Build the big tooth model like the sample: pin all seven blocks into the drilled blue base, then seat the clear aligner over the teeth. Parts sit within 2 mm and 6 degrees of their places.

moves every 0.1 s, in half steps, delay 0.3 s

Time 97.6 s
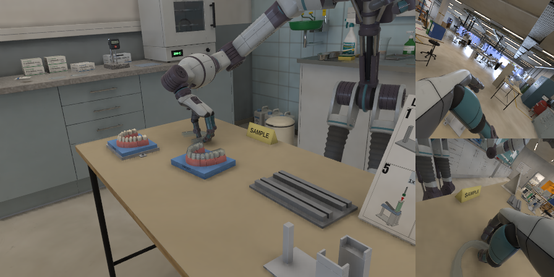C520 R491608559499600499574500433024t522536653i530581654m506579654e528544666 L582497412410539519522504597119t521513652i530370654m506370654e709561465

Rt499500500i500496500m500501500
Ri500496500m500501500
Rt500504499i500499500m500499500
Rt501510498i500497499m500497500
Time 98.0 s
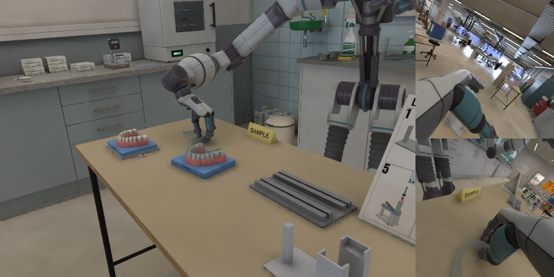C520 R491608559499600499574500433017t522539654i530576654m506575654e528544666 L582497412410539519522504597119t521513652i530370654m506370654e709561465

Rt501514496i500495498m500495499
hold
Rt501512497i500493498m500495498
hold
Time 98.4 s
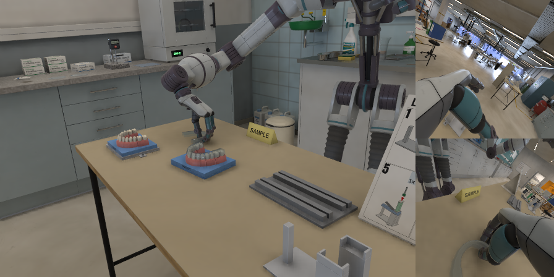C520 R491608559499600499574500433015t522540653i530575655m506575655e528544666 L582497412410539519522504597119t521513652i530370654m506370654e709561465

hold
R500478500
R500450500
R494424501502506500500
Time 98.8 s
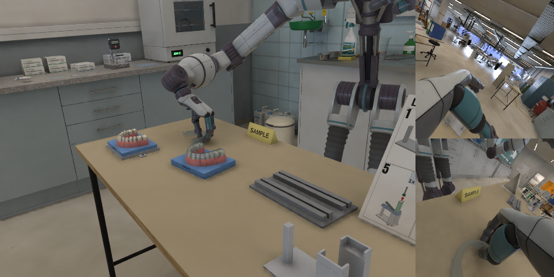C520 R491608559499600499574500433014t522541653i530575655m505575655e528544666 L582497412410539519522504597119t521513652i530370654m506370654e709561465

R486414500502516498500
R471422498500532498500
R457440498500548500500e506486523
R447466498500556500500
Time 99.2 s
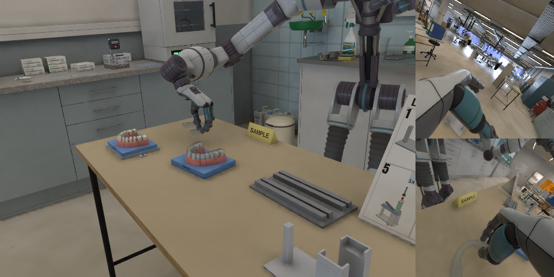C520 R490596559499600500572501431014t522541653i530575655m505575655e526540668 L582497412410539519522505597119t521513652i530370654m506370654e709561465

R445484498498558500500
R445496498498560500500
R447500498500560502500
R447502498500560502500
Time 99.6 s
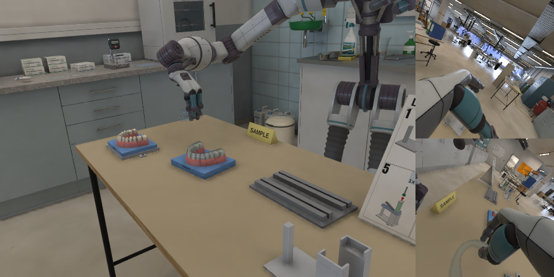C520 R481585559500600500544500410014t522541653i530575655m505575655e526537673 L582497412410539519522504597119t521513652i530370654m506370654e709562465

R445502496498560502500
R445502496498560502500e518522499
R445500498501560504500e515526494
R447502498501560504500
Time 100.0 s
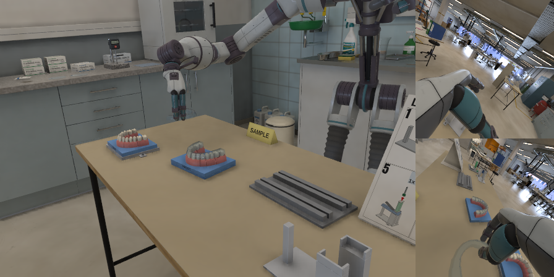C520 R469585559501600501500501400014t522541653i530575655m505575655e529538675 L582497412410539519522505597119t521513652i530370654m506370654e709561465

R447502496500558502500
R447498496498558502500
R447500496501560504500
R447504498503560504500
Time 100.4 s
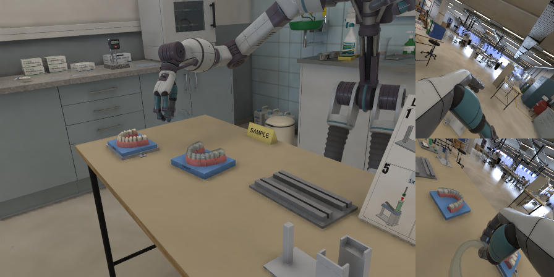C520 R458585559501600501457501410014t522541653i530575655m505575655e532543674 L582497412410539519522504597119t521513652i530370654m506370654e709562464

R447502496500560502500
R447502496500560502500
R445500496503560504500
R445500496503560504500
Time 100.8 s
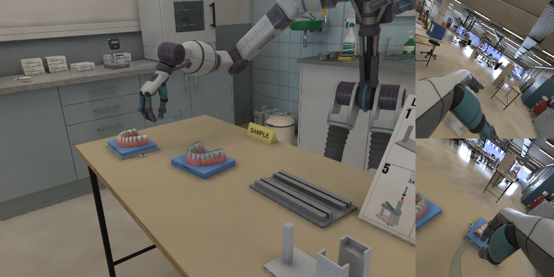C520 R446585558501600500423501437014t522541653i530575655m505575655e532549667 L582497412410539519522505597119t521513652i530370654m506370654e709562464

R447502496502560502500
R447502496502560502500
R447502494502558502500
R447502494504558501500
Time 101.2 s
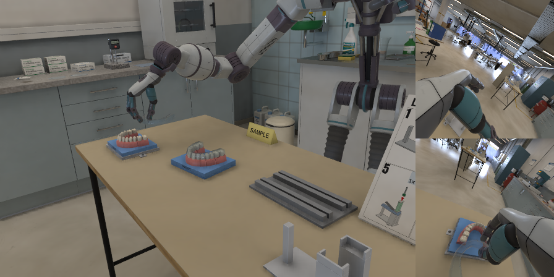C520 R435585558501600499403501476014t522541653i530575655m505575655e531557653 L582497412410539519522505597119t521513652i530370654m506370654e709562464

R447504496504560501500
R451508495502556502500
R457514494502548502500
R471520496504534501500
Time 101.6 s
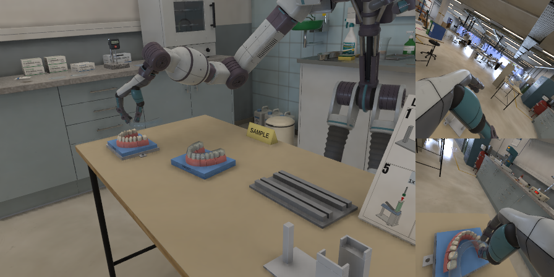C520 R423585557501600499402501520014t522541653i530575655m505575655e527560635 L582497412410539519522505597119t521513652i530370654m506370654e709562464

R484520498504520501500
R494516499
R498508500
R500502500
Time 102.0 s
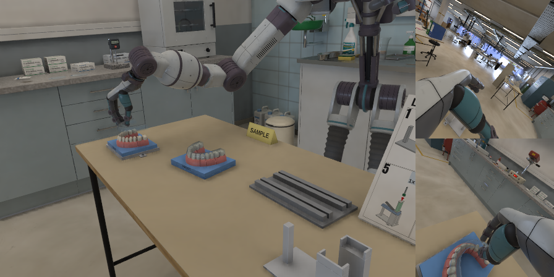C520 R415589557501600500413501549014t522541653i530576655m505575655e523559619 L582497412410539519522504597119t521513652i530370654m506370654e709562464

R500502500500502500500
hold
R500500498500500500500
hold
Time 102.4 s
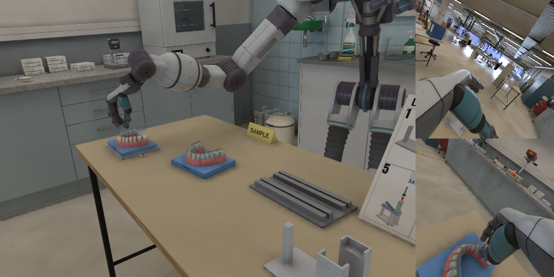C520 R415590557501600501414500551014t522541653i530576655m505575655e523559617 L582497412410539519522505597119t521513652i530370654m506370654e709562464

hold
R502506500502500502500i500492497m501495498
R502512500503498504500
R502516500
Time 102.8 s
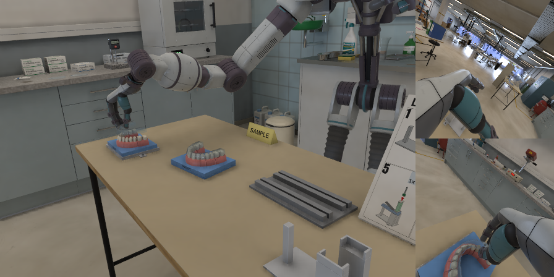C520 R414590557501600501414500551014t522541653i530576655m505575655e523559616 L582497412410539519522504597119t521513652i530370654m506370654e709562464

R500514500
R500512500
R500512500
R500512500
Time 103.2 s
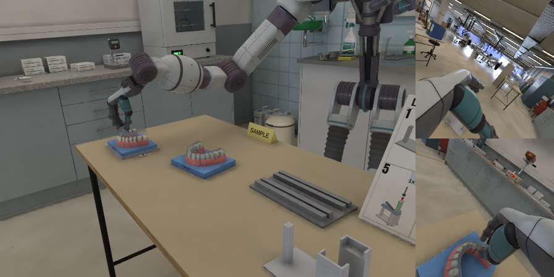C520 R415593557499600502414498550014t522541653i530575654m506575655e524560617 L582497412410539519522504597119t521513652i530370654m506370654e709562464

R500510500
R500508500
R500508500
hold
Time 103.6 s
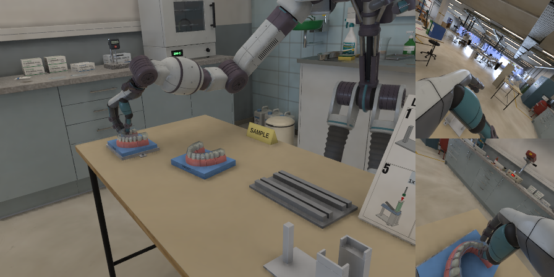C520 R415595557499600502414498550014t522541653i530575654m506575655e525561617 L582497412410539519522504597119t521513652i530370654m506370654e709562464

hold
R500502500
hold
hold
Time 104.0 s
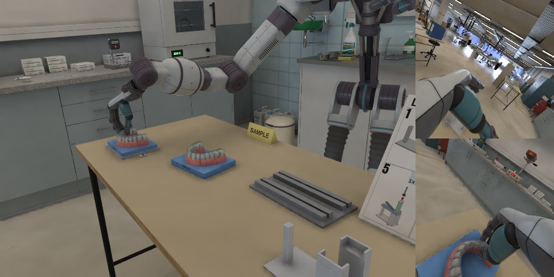C520 R415596557499600502414498550014t522541653i530575654m506575655e525561617 L582497412410539519522504597119t521513652i530370654m506370654e709562464

R500502500
R502506500t501509498i499494499m500496499
R502504500t500503499i500498499m500499499
R500500500t500499500i500500499m500501500
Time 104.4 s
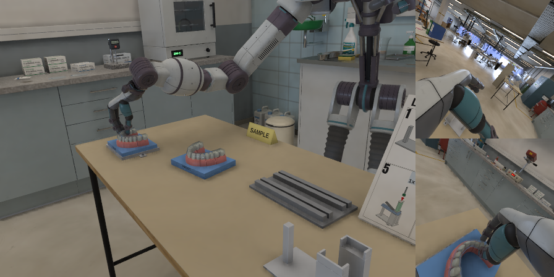C520 R415596557499600502414498550014t522541653i530575654m506575655e525561617 L582497412410539519522504597119t521513652i530370654m506370654e709562464

hold
Rt500499500i500501500m500501500
Rt500499500m500501500
Rt500497500i500503500m500503500
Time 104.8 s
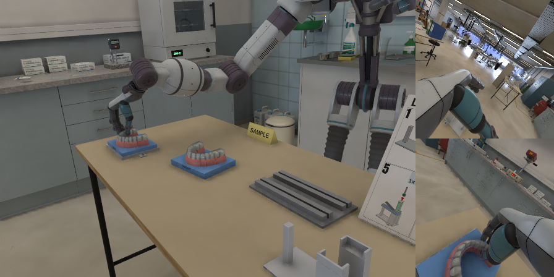C520 R415597557499600502414498550016t522540653i530577654m506576655e525561617 L582497412410539519522504597119t521513652i530370654m506370654e709562464

Rt500493500i500506500m500506500
R500490500t500495500
R500466500
R506438501
R521418505t500496500i500504501m500504500e488484514
R540414512t500493500i500507501m500507500e494490525
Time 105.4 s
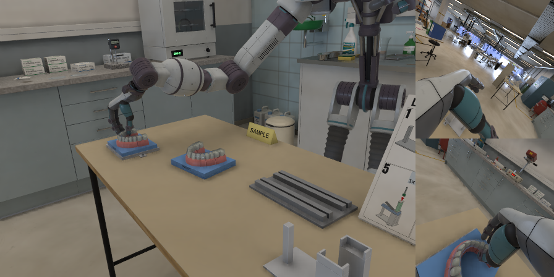C520 R415596557499600502414498550028t522534654i530582654m506582655e525561617 L582497412410539519522504597119t521513652i530370654m506370654e709562464

R560422519t500490500i500509500m500510500e503500532
R574436521e511510535
R578440523e513508534
R570448522
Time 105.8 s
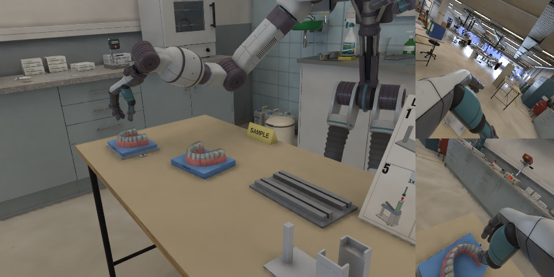C520 R419580558498600501414498550036t522530653i530587655m506586655e523559620 L582497412410539519522505597119t521513652i530370654m506370654e709561464

R551464517
R532480509
R512490502
hold
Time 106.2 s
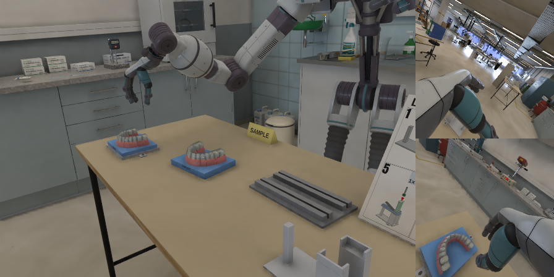C520 R435567562498600501414497550050t522523653i530593654m506593655e527561628 L582497412410539519522505597119t521513652i530370654m506370654e709561464

hold
hold
hold
hold
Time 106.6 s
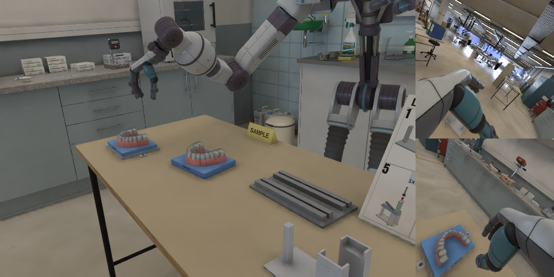C520 R439564563499600502414498550050t522523653i530593654m506593655e527562629 L582497412410539519522504597119t521513652i530370654m506370654e709562464

hold
hold
hold
hold
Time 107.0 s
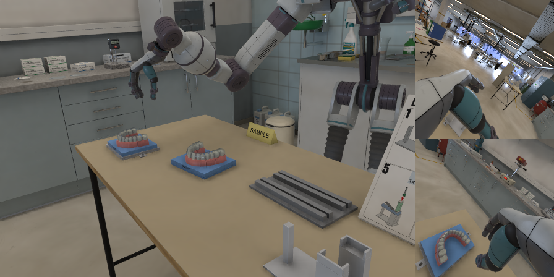C520 R439564563499600502414498550050t522523653i530593654m506593655e527561629 L582497412410539519522505597119t521513652i530370654m506370654e709562464

hold
hold
hold
hold
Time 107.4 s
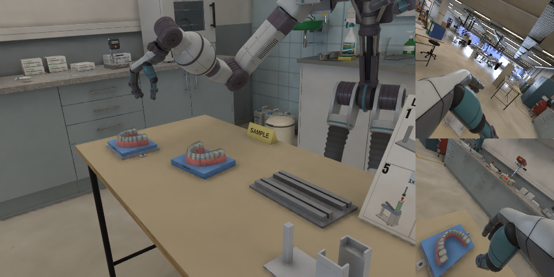C520 R439564563499600502414498550050t522523653i530593654m506593655e527561629 L582497412410539519522504597119t521513652i530370654m506370654e709562464

done
